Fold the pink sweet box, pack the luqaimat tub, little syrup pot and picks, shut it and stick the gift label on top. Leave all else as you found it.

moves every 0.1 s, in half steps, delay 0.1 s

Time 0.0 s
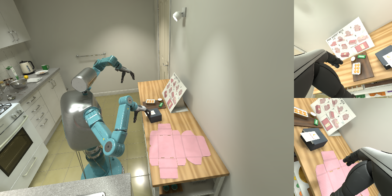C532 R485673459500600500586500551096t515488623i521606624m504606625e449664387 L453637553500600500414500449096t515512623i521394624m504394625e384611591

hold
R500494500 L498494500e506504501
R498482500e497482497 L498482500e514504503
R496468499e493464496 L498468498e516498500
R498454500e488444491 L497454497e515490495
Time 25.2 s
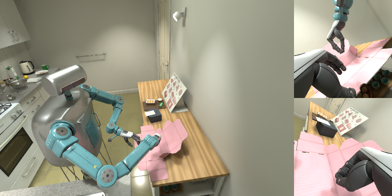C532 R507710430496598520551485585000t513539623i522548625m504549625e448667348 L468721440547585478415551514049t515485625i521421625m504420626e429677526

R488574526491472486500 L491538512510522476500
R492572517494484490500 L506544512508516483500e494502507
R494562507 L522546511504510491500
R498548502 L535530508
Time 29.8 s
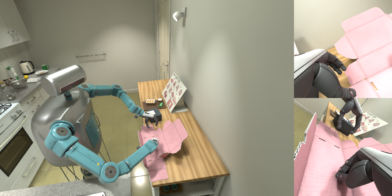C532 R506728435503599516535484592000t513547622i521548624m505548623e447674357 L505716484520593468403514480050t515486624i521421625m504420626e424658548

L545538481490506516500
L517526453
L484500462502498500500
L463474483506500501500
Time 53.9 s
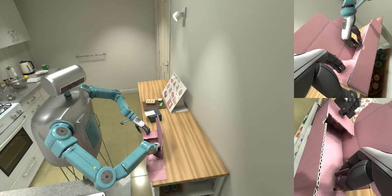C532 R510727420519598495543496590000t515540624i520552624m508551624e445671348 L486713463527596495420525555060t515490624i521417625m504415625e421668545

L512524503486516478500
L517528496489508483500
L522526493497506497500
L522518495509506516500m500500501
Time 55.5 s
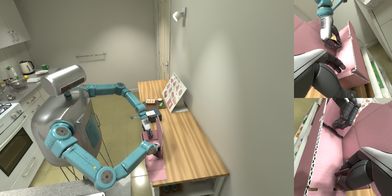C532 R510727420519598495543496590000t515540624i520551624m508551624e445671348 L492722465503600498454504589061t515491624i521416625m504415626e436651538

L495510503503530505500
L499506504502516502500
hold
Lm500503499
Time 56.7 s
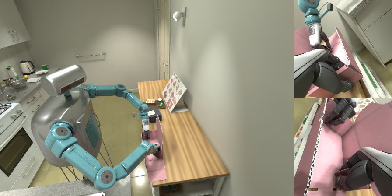C532 R510727420519598495543496590000t515540624i520552624m508551624e445671348 L490723466501600500474500596024t518467625i525429628m504427626e436653535

Li496511499m500506499
Li495510499m500506500
hold
Lm500502500
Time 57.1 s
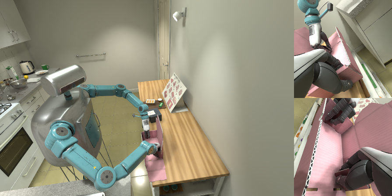C532 R510727420519598495543496590000t515540624i520552624m508551624e445671348 L490723466501600500474500597017t518467625i522436628m504433625e436653535

Lm500505499
Lt499498499m500507498
Lt499486495i499521493m500504498
Lt501471487i498530487m501508496
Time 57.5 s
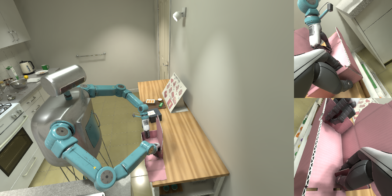C532 R510727420519598495543496590000t515540624i520552624m508551624e445671348 L490723465501600500474500597015t517467625i521438628m504436625e436653535

Lt505459477i498538481m501512494
Li497531484m501510496
Lt505463479m500507497
L504500499i497531483
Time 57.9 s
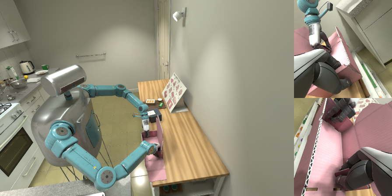C532 R510727420519598495543496590000t515540624i520552624m508551624e445671348 L490724466501600500474500596004t516462623i522445627m505441623e436654535

hold
hold
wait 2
Lt503478490i498518492m500504498
L504500499t500498500i500502500m500501500
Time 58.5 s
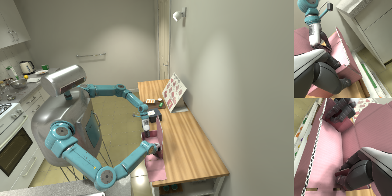C532 R510727420519598495543496590000t515540624i520552624m508551624e445671348 L490724466501600500474501596004t516462623i521446627m504442623e436654535

Lt501501500i501499500m500499500
Lt502501500i503499500m500498500
Lt501501499i501498500m500497500
Lt501501499i501498500m500497500
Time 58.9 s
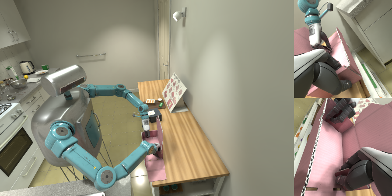C532 R510727420519598495543496590000t515540624i520552624m508551624e445671348 L490723466501600500474500597010t515466624i520443627m504440623e436654535

Lt501504500i501492499m500492501
Lt500505501i501489499m500491502
Lt500504501i501492497
Lt500501500i500496497
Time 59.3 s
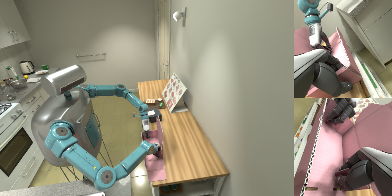C532 R510727420519598495543496590000t515540624i520552624m508551624e445671348 L490723466501600500474500597023t516470624i521433626m504431624e436653535

Li500501499m500499501
Li500503501
L504502501i500504501
Lt499500501
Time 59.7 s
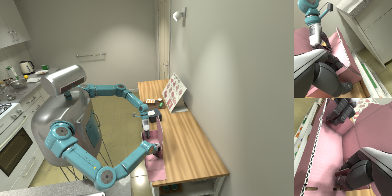C532 R510727420519598495543496590000t515540624i520552624m508551624e445671348 L490723466501600500474500597025t516470624i522433625m504429626e436653535

Li499504500m500501500
Lm500502500
Lm500504500
R504502501500500500500 Li500503500m500504500
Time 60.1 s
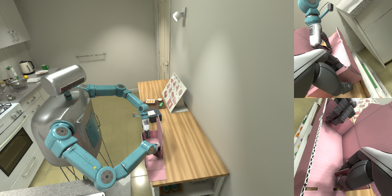C532 R510727420519598495543496590000t515540624i520552624m508551624e445671348 L490723466501600500474500596023t515471625i521435626m504430626e436653535

Lm500505500
hold
hold
Li500501499m500502499
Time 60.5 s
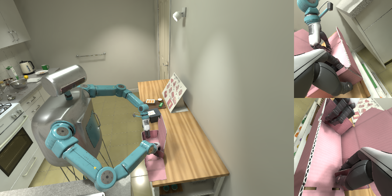C532 R511726421519598495544496590000t515540623i520552625m508552624e445671347 L491723466501600500474500597020t515471625i521437626m504434626e436653535

R502500500500500500500
Li500500499
hold
Li500499500m500502499
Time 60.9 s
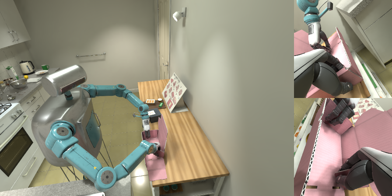C532 R511726421520598495543496590000t515541623i520552625m508552625e445671347 L491723466500600500474500596020t515471625i521437625m504435625e436653535

Lt501500499
Rt503522490i499487493m497491495 Lt500498500i500502501m500501500
Rt500504499i500498499m499499499 L500502500i500503500
Rt500499500i500501500m501501500 L500504500t500499500i500504500
Rt501498500i501501500 Lt501494498i500503499m500502499
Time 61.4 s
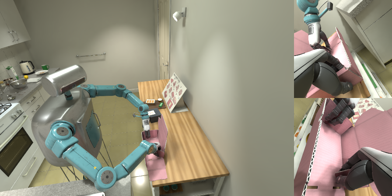C532 R511726421520598495543496590000t514540624i520553625m507553625e445671347 L491723466500600500474500596019t515471625i521438625m504435625e436653535

R498508498500500502500t501498500i500502500m501501500 Lt502478492i499512495m500507497
R497520497499500506500t500498500i500503500m501502500 Lt504464484i499521491m501512495
R495524497499498506500t501493500i500509501m500507500 Lt505462480i499524488m501513494
R495516497t501491500i500511501m499508500 L500500498t504467482
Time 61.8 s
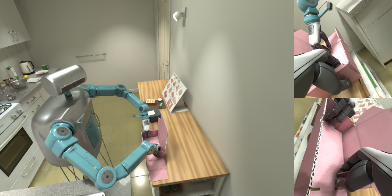C532 R511727420518598495544497590003t514536624i520553624m509556625e445671348 L490724466500600500474500596005t516461622i521443624m504440623e436654535

R495510497499500504500t502490501i501512502m497507500 Li498523489m500511495
R497504497t502489501i501513502
R497494497t502491501i501512502m497502500
R494474499t502493501i501510502m498501500
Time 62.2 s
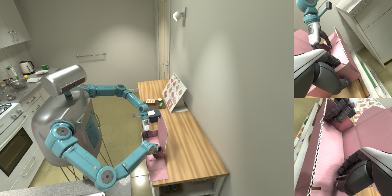C532 R510727420516599495543498590020t515528624i521563625m506564625e445671348 L490724466500600500474500596004t516461622i522444624m504441623e436654535

R494452501t500499501
R492444500t500509499i500495499m499498499
R490444498t501520495i499487496m500495498
R490446498t502526491i499482494m500492497
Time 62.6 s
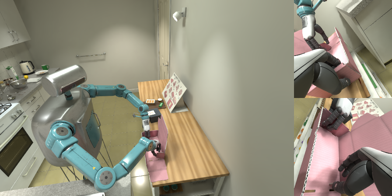C532 R508717420516599495543498590022t516528624i521567625m504563625e446668345 L490724466500600500474500596004t516461622i522444624m504441624e436654535

R494454499t501518494i499488496m500495498
R496474501t500506498i500496499
Rt498484506i500508504m500507503
hold
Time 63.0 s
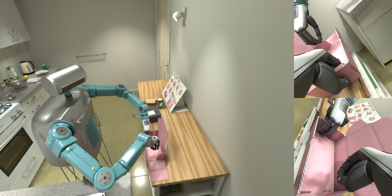C532 R507710420516599495543498590000t516545619i521557622m504557622e446665343 L491724466500600500474500596004t516461622i522444624m504441624e436654535

hold
hold
hold
L498498500
hold
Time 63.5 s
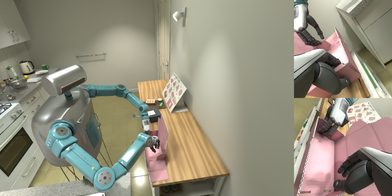C532 R507710420516599495543498590019t515530624i521564626m504564625e446665343 L491724466500600500474500596004t516461622i522444624m504441624e436654535

hold
Lt504469483i497523487m501511495
hold
Rt500503500i500497500m500498500
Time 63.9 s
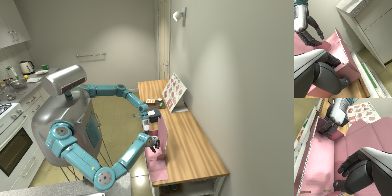C532 R507710420516599495543498590019t515530625i521564626m504564625e446665343 L490724466500600500474500596004t516461622i522444624m504441624e436654535

R498504520510496502500t500506500i500494500m500495500
R492508545523492505500t500506500m500495500
R490514563531488507500t500506500i500494500m500494500
R490520572531488509500t500505500i500494500m500494500
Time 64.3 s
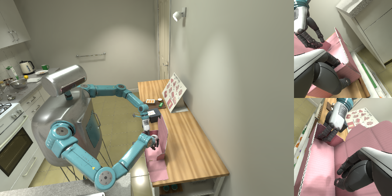C532 R506711426514599506540489591009t515535625i521558626m504560626e446667345 L490724466500600500474500596003t516461622i521444624m505441624e436654535

R491528576531488509500t500505500i500494500m500494500
R491532576533488507500t500505500i500494500m500494500
R492534574533488507500t500503499i500496499m500498499
R494536570531490507500t502516494i499488495m500494497
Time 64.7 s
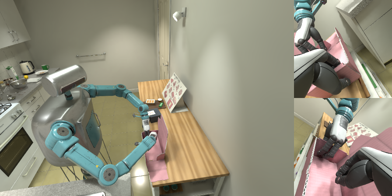C532 R504717443506595530533470590000t515540625i521553626m504553626e446674354 L490724466500600500474500596003t516461622i521444624m505441624e436654535

R496536563531490507500t503524490i499484493m500492496
R496536554531488507500t502518493i499490495m500495498
R496524534521492505500t503509497i501497499m500499500
R497510514t503503499i504501500m500502501
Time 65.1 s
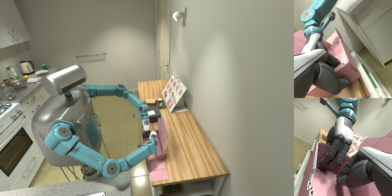C532 R502724457497586551528452583000t512542624i518549625m504549624e444682369 L490724466500600500474500596003t516461622i521444624m505441624e436653535

Rt502503499 L498500500
hold
R500500500m500499500
R500506510500498500500
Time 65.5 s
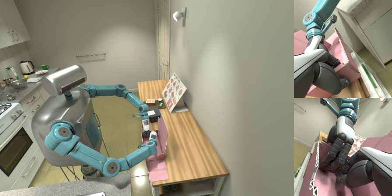C532 R502724457497585552528451583000t514542624i522551625m504551625e443683371 L490724466500600500474500596003t516461622i521444624m505441624e436653536

R501512521500496500500
R501514523
R500516516
R500516508
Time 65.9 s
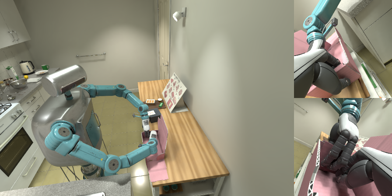C532 R502726461496585552527451583000t514542624i522551625m504551625e444683376 L490724466500600500474500596004t516461622i521444624m505441624e436654536

R499520506t502513495i499490496m501496498
R497518503t504527486i497480490m501491495
Rt506536477i496472484m501487493
hold
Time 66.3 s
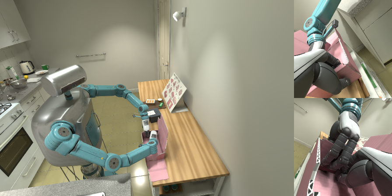C532 R503727462496585553526450583000t514547622i522550625m505549624e444683378 L490724466500600500474500596004t516461622i521444624m505441624e436654536

Rt506532479i496473485
Rt506528484i497477488m501490495 L502496500t503473487i498520490m500509496
R497516497t506524487i497480490m501492496 L502480500496502499500t501488496i499509497m500504499
Rt505520491i497483492m501493497 L502462500490504498500t500501500i499500500m500499500
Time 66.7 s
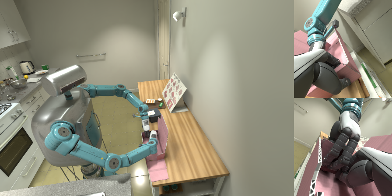C532 R503727462497585553526450582000t513548621i522549625m505549623e444683378 L490724466500600499474501597004t516461622i522444624m505441624e436654536

Rt504516493i498485493m500495498 L500450500486506497500i499499500
Rt503511496i498488495m500496499 L502446502486506497500t501500499i500498500m500498500
Rt503508497i498491496m499497499 L508452502484508496500t500499499m500498500
Rt503510496m500496499 L512460501482510498500m500499500
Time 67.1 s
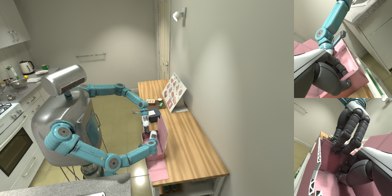C532 R503727462497585553526450582000t514547623i522550626m504550624e444683378 L490713466503599490478510597009t515465623i521442624m505440624e434652539

Rt502505498i498492497m500498500 L510474502488508499500m500501500
Rt502501500i499494498m500499501 Lt500503501i500498501m500500501
Lt500504502i500497501m500499501
L502502500500500500500t500504502i500497501
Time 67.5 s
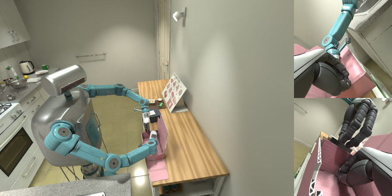C532 R502727462497585553526450582000t514546623i522550626m504550624e444683378 L492709466503598483483517597010t515465623i521441625m505439624e433653540

Lt500502501i500500501m499500500
Ri499496498 L502502500t500496500i500504500m499504500
Rt502503499 L502504502t500495500i500506500
Rt502504499i499494498m500499500 Lt500495500i500506499m500504500
Rt503506498i498493497m500498499 L501502504t500496500i500505500m500504500
